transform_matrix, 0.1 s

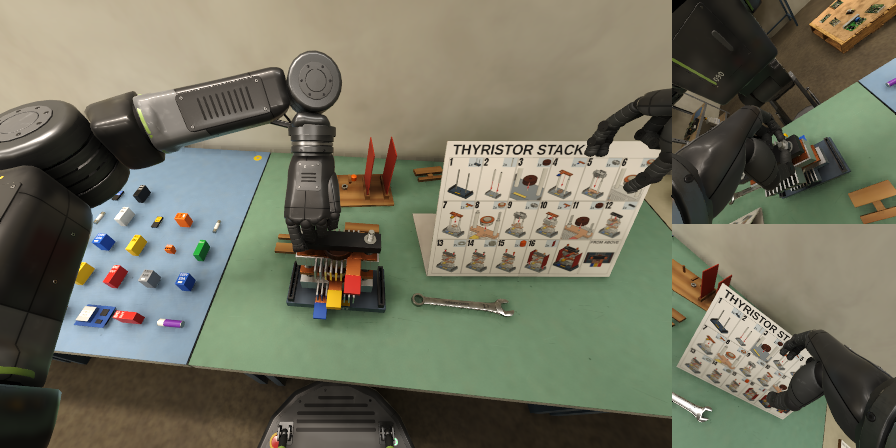R 406 -406 316, 0 0 -100, 100 0 0, 62, tips 15 8 124, 23 85 125, 6 85 126, -10 41 66, -21 39 59. L 361 47 204, 1 0 -100, 100 -3 1, 5, tips 17 -32 107, 19 -60 107, 7 -45 63, -10 -43 56, -22 -42 51. Base. Head 0 48. Camera 103 -3 564, 62 0 -79, 0 -100 0
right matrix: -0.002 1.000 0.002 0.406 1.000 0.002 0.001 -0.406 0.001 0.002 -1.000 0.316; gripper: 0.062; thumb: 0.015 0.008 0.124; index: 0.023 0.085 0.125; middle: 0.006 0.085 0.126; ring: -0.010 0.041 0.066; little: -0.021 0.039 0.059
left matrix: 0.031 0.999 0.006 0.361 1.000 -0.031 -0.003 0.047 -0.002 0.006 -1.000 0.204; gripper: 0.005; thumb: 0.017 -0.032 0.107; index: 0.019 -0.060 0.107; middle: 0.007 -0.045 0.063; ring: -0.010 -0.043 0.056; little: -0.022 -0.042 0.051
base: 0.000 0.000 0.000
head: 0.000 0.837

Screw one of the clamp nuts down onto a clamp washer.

right matrix: -0.002 1.000 0.002 0.406 1.000 0.002 0.003 -0.406 0.003 0.002 -1.000 0.316; gripper: 0.063; ring: -0.010 0.041 0.065; little: -0.021 0.039 0.058
left matrix: 0.535 0.845 0.001 0.360 0.845 -0.535 -0.004 0.049 -0.003 0.003 -1.000 0.204; gripper: 0.000; thumb: 0.018 -0.038 0.104; index: 0.020 -0.051 0.103
head: 0.002 0.837
